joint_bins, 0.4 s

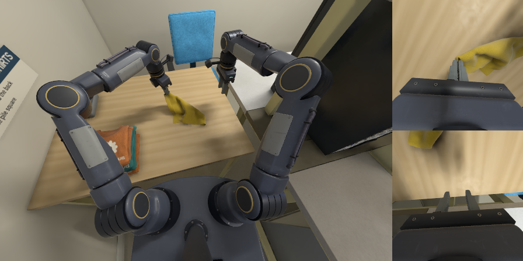R joints -2 41 14 62 -29 83 -82, 580 -189 118, 0 1 -100, 98 17 0, 38. L joints 9 50 47 66 -51 79 -17, 602 106 100, 14 -12 -98, -79 -61 -4, 2. Torso joints 387. Base. Head -5 58. Camera 42 -6 586, 53 -5 -85, -9 -100 0

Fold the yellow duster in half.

128 128 128 128 128 128 128 89 112 165 109 70 120 155 99 0 128 128 128 128 128 128
